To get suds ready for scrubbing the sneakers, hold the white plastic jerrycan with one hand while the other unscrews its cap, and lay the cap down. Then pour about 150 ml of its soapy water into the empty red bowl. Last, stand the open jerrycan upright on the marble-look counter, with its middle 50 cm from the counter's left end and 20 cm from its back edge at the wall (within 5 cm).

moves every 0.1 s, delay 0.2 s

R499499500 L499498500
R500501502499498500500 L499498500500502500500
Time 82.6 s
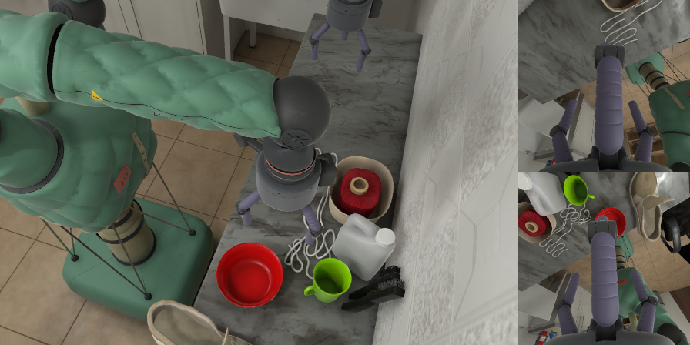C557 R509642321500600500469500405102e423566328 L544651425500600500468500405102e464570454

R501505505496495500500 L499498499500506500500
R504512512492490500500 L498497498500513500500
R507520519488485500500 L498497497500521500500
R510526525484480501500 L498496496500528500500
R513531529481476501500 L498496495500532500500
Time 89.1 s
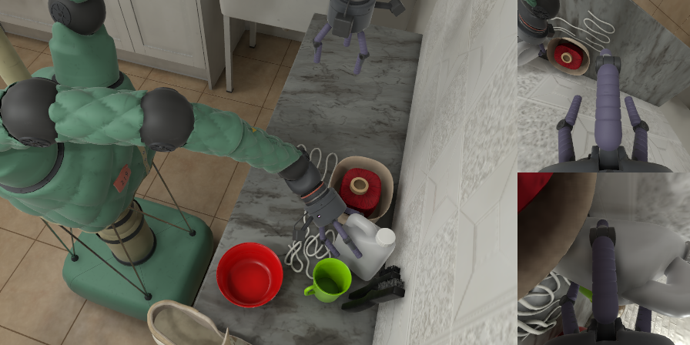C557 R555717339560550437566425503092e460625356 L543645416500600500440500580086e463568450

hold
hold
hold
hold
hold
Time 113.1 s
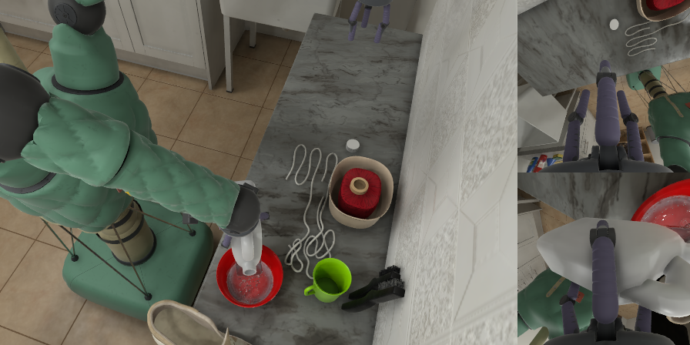C557 R488700348496592539557534425091e430581320 L561649443500600500486500401055e474581457

hold
hold
hold
hold
R499497500501500500500
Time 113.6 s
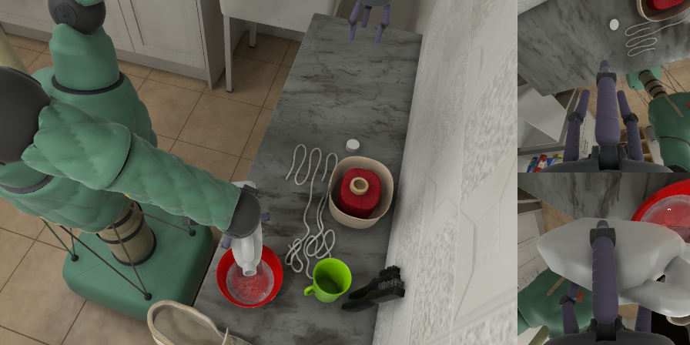C557 R489700348495592539557535426091e430581320 L561649443500600500486500401055e474581457

R499497499503500500500
R499497498504500500500
hold
R499498498503500500500
hold
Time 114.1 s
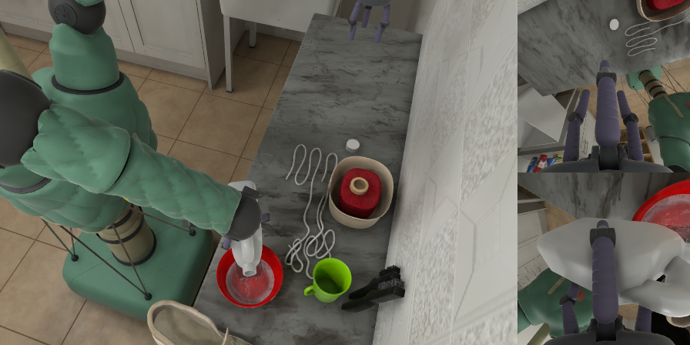C557 R489700348495590543557538427091e430582319 L561649443500600500486500401055e474581457

hold
R499497499
hold
hold
R499498500
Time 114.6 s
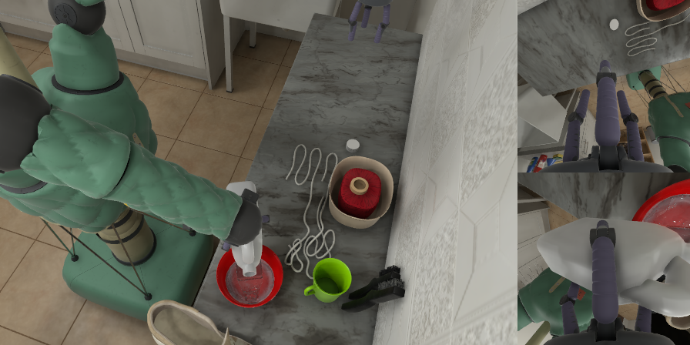C557 R489700347495590544557539428091e430582318 L561649443500600500486500401055e474581457

hold
R499499501499500500500
R499499502496500499500
R498500504491500499500
R498500506486500498500
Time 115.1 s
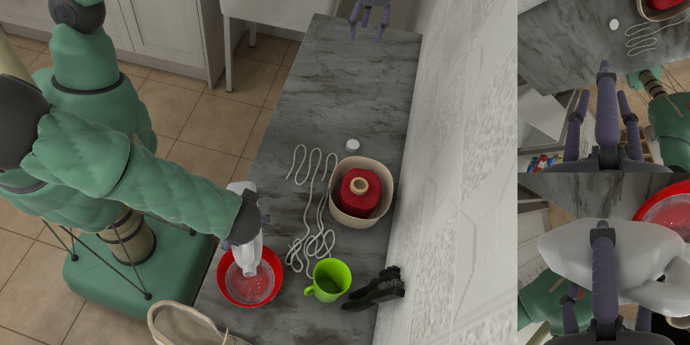C557 R489700348495591542557537427091e430582318 L561649443500600500486500401055e474581457

R498500507482500498500
R498501507479500497500
R499500507477500497500
R499498507477500497500
R500495507476500497500
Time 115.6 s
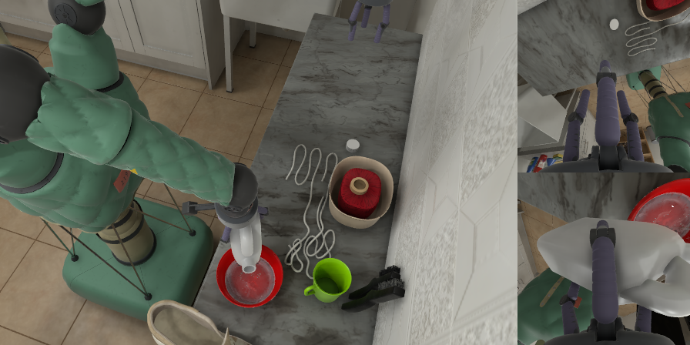C557 R488701350498598518558516420091e430577327 L561649443500600500486500401055e474581457

R501494506476500497500
R502493507476499497500
R504493511477497496500
R507493517478495495500
R511493524480491494500
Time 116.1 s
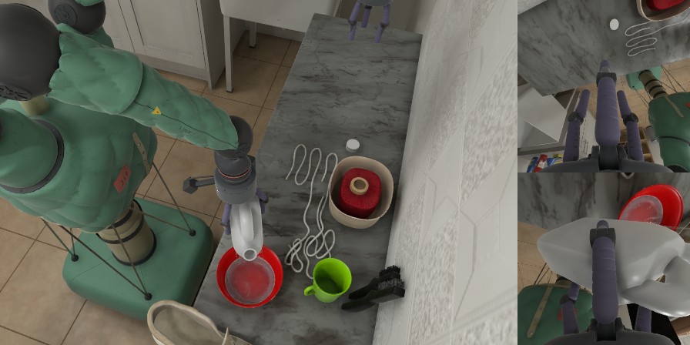C557 R489700353502599484559486420091e432575340 L561649443500600500486500401055e474581457

R514493529481488494500
R516493533482486494500
R516493535482485493500
R517493536482485493500
R517493536483485493500
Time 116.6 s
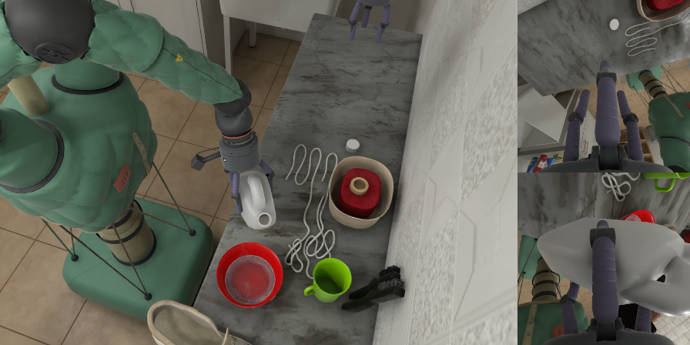C557 R495697365516589458568460439091e436578358 L561650443500600500486500401055e474581457

R518493536483485493500e510514544
R520492535483484493500e510516543
R523492534484483493500
R528492533487482493500
R533491532490480492500
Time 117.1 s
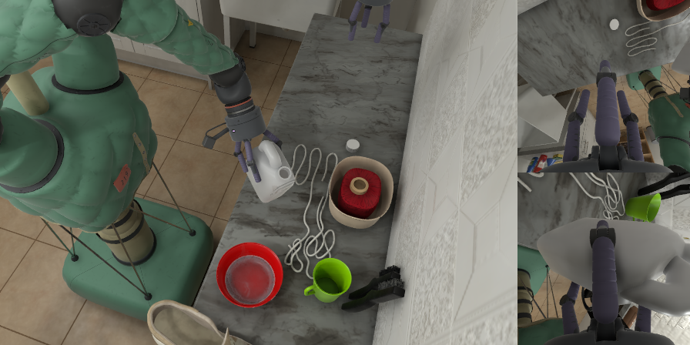C557 R505695382537573442574439472091e439583377 L561649443500600500486500401055e474581457

R538490530491479492500
R541490530492478491500
R543490529493478491500
R543490529494478492500
R542491531494478492500
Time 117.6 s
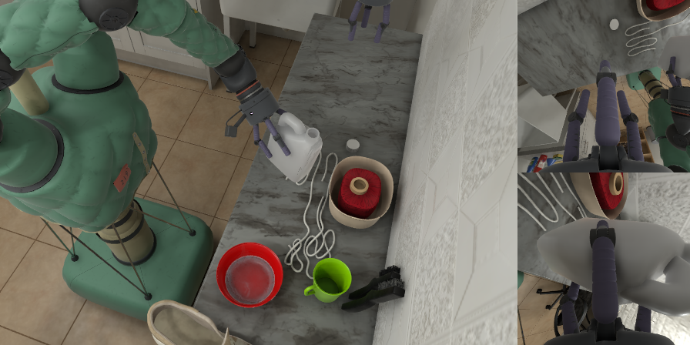C557 R520692394560561448571430499091e441589385 L561649443500600500486500401055e474581457

R542494534495478493500
R541499538495478494500
R540505544497478496500
R538511549499478497500
R536515554500478498500
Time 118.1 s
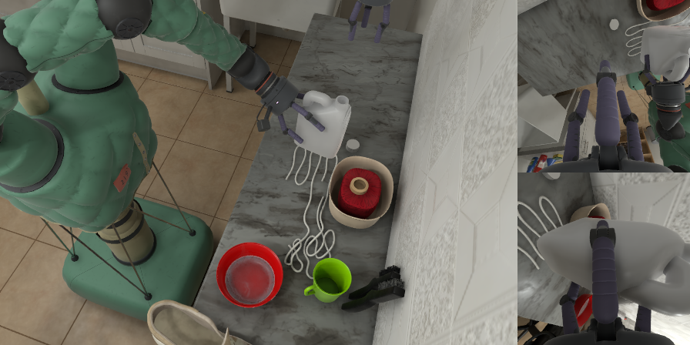C557 R538691410579551465560425526091e445597389 L561649443501600500486500401055e474581457

R535518555500479499500
R533522555500481500500
R531526553501484500500
R526531549501489500500
R521533542501493499500
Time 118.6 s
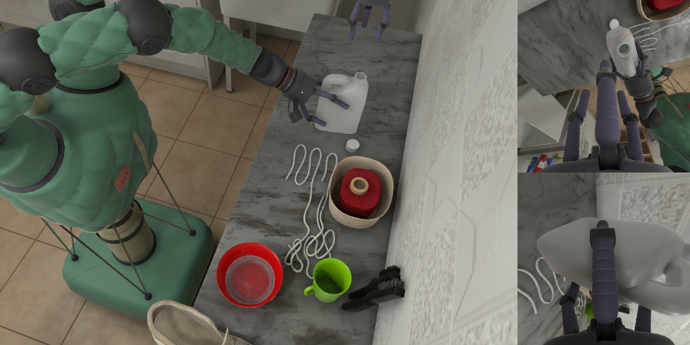C557 R555702435586550489550425543091e450613397 L561649443501600500486500401055e474581457

R514533532
R509528522
R504522511
R501515504
R499509499
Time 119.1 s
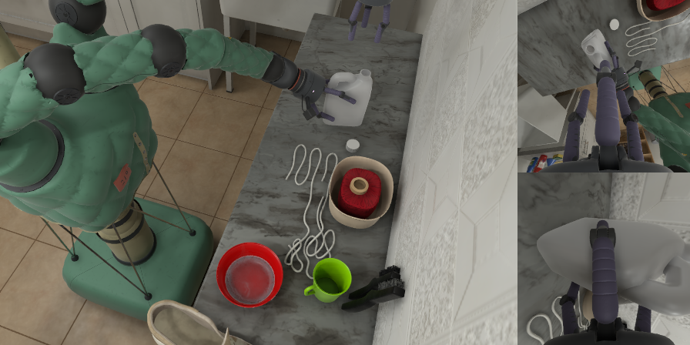C557 R560715447586550493547424545091e451634405 L561649443500600500486500401055e474581457

R498505498
hold
R499500499
hold
hold
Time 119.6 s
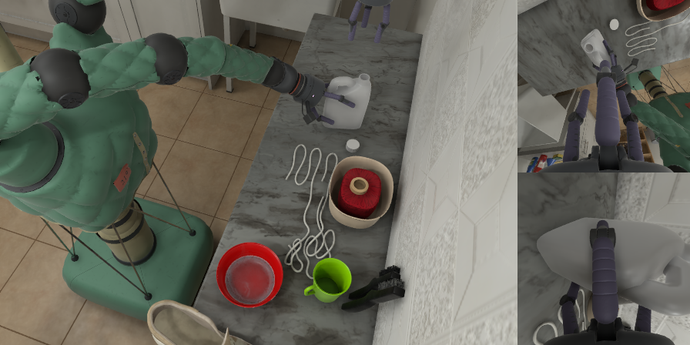C557 R560717447586550494547424545091e451637406 L561649443500600500486500401055e474581457

R498499499
R498499499500500500511
hold
hold
hold
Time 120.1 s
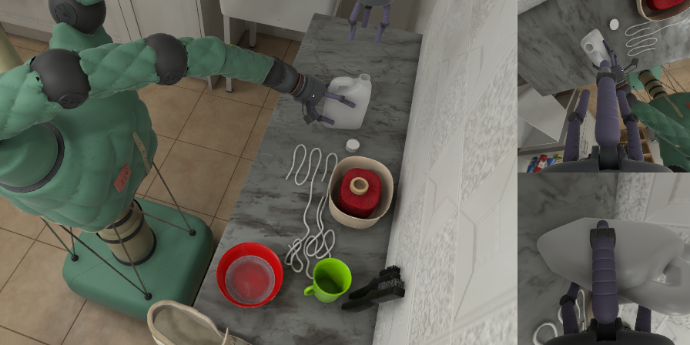C557 R560717447586550494547424544091e451637405 L561650443500600500486500401055e474581457

hold
hold
hold
R496496499
R492494499
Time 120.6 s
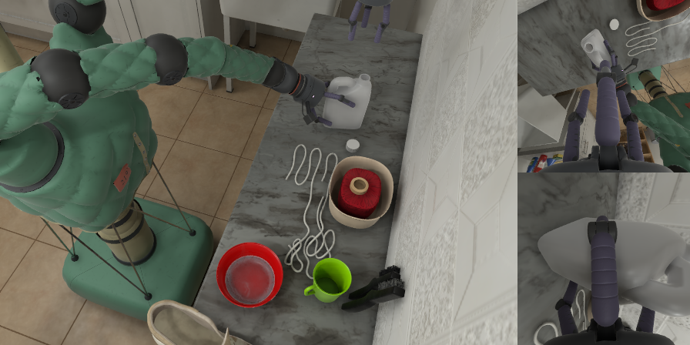C557 R560717447586550494547424545102e451637406 L561649443500600500486500401055e474581457

R485490500
R479486501
R473482502
R469479502
R467473502
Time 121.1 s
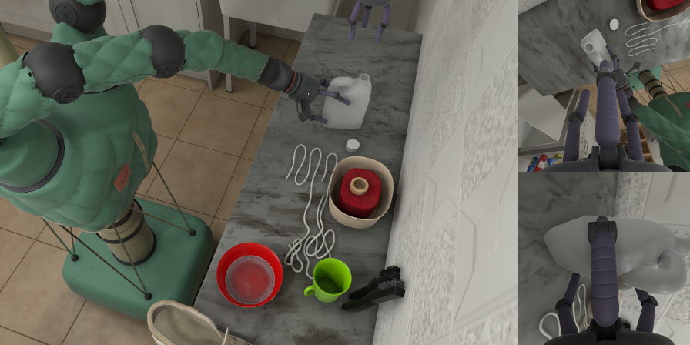C557 R554714447586550494547424545102e449629405 L561649443500600500486500401055e474581457

R466467501
R467461502
R470458501
R475463501
R482471501
